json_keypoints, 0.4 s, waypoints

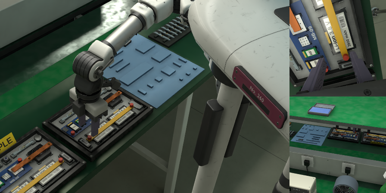R 478 312 53, 1 1 -100, -94 -33 -1, 46. Base. Camera -419 656 1040, 64 -37 -67, -44 -89 7
{"arm": {"points": [477.6, 311.3, 172.6, 509.5, 322.9, 52.9, 447.4, 301.3, 52.3]}, "base": [0.0, 0.0, 0.000]}

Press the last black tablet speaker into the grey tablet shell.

{"arm": {"points": [594.4, 218.2, 178.7, 628.0, 216.7, 58.9, 562.5, 221.6, 58.5]}, "base": [-0.1, 0.0, 0.000]}
